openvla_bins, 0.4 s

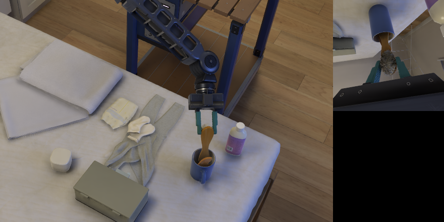R 133 64 1721, 3 98 -17, 100 -1 10, 40. Camera 1548, 7 -63 -77

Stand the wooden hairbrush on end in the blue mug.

127 140 143 128 128 128 1
